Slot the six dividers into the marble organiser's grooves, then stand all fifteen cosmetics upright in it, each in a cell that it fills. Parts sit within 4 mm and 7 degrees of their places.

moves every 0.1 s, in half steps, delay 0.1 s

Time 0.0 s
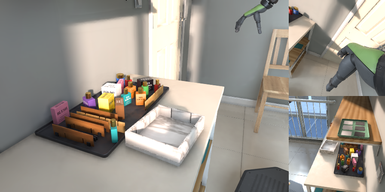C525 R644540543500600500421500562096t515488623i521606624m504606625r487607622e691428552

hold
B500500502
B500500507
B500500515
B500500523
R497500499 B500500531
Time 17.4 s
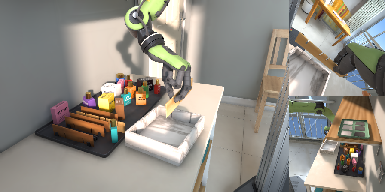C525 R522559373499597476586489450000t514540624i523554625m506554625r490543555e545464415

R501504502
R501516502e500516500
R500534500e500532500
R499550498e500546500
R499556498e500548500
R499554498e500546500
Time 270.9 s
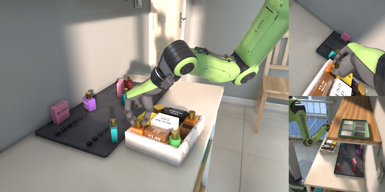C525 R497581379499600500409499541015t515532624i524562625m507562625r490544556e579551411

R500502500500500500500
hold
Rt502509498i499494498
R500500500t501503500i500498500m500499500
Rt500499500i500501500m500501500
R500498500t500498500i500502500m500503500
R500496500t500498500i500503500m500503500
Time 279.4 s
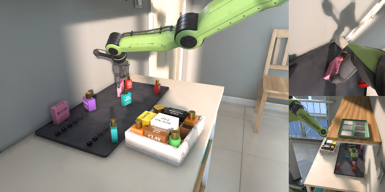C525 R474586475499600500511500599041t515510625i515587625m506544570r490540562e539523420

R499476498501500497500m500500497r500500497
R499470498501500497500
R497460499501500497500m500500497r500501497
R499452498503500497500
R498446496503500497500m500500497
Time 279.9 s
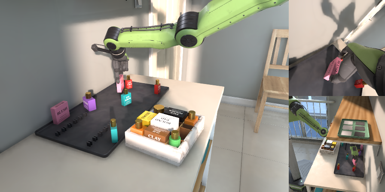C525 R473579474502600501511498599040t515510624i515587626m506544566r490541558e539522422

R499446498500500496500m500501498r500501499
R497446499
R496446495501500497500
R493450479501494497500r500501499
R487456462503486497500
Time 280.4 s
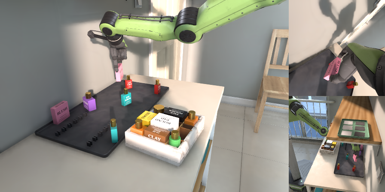C525 R472565474505600503511497599041t515510624i515587626m506545563r490542556e539519424

R482476436502476495500
R481494417502468495500
R483504407500466496500
R488506405501466497500
R493506405501466497500
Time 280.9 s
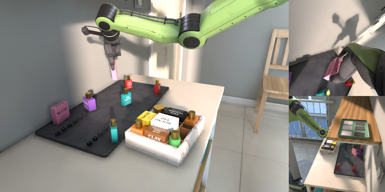C525 R468561455507600506486495599041t515510624i515587626m506545563r490543555e543527421

R496506403499464498500
R501502403499464498500
R505500404497466499500
R508498405498466501500
R511498406498464501500
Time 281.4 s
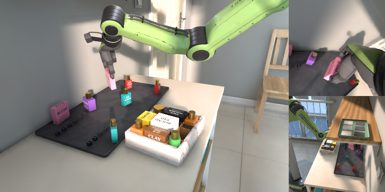C525 R469561430506599508456495589041t515510624i515587626m506545563r490543555e549536416

R517498405496464502500
R520498406496466502500
R522500407496466502500
R527504409496464500500
R530508410496464500500
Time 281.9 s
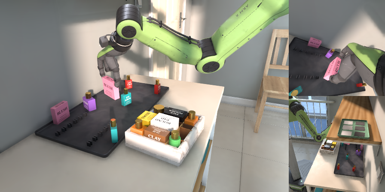C525 R474561406501600507430496571041t515510624i515587626m506545563r490543555e555544410

R532508414494466501500
R528508426494472501500
R524506441495478502500
R513504466496488502500
R505502487
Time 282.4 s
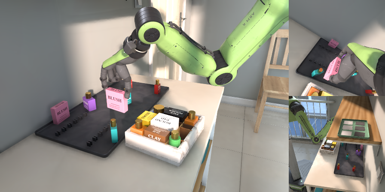C525 R481562388499600503414497551041t515510624i515587626m506545563r490543555e561551404

hold
hold
B497500500
B486500498
B471500496
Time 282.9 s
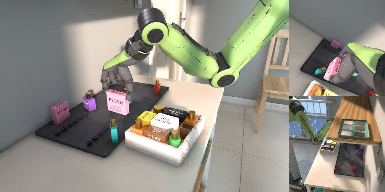C525 R482563387499600503414498550041t515510624i515587626m506545563r490543555e563551404

B457500494
B447500492
B440501491
B438501491
B441501493
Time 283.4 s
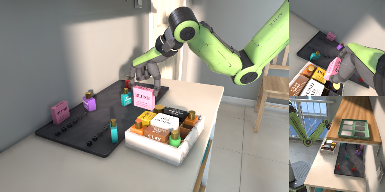C525 R508563397499600503415498553041t515510624i515587626m506545563r490543555e592551412

B448500494
B457500495
B471500496
B486500497
hold
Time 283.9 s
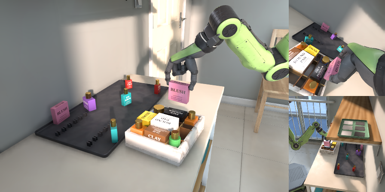C525 R532562405499600503416497554041t515510624i515587626m506545563r490543555e612551417

hold
hold
hold
hold
hold
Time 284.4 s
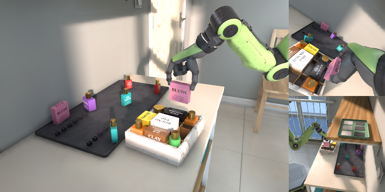C525 R532562405499600503416498554041t515510624i515587626m506545563r490543555e612551417

hold
R500524500t499511499
R504546500497498499500
R505548502
R503534501
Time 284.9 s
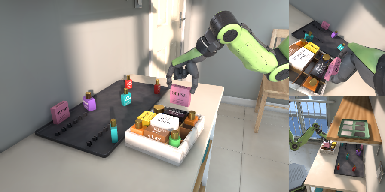C525 R532569405500600502416499554041t514510624i515587626m506545563r490543555e616552417

R500524500498500501500
R500518500
R500508500
hold
hold
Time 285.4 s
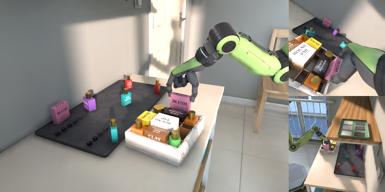C525 R532573405499600501415499553041t514510624i515587626m506545563r490543555e618553418

R499500498499502503500
R501500497495504504500t502512500
R502500499495504504500
R502502499
R500506500
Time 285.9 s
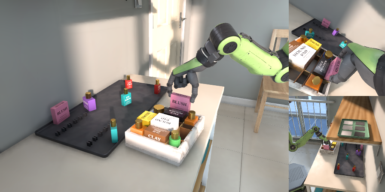C525 R532574405497600499417498555041t515510625i515587626m506545563r490543555e619553418

R500508500
R500510500
R501514502
hold
hold
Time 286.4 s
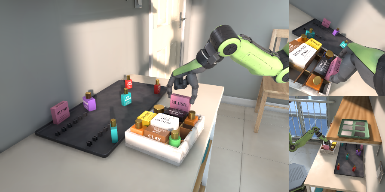C525 R532575404496600498417498555041t514510625i514587625m506545563r490543555e619553418

hold
R501502502
R500496500
hold
R500498500
hold
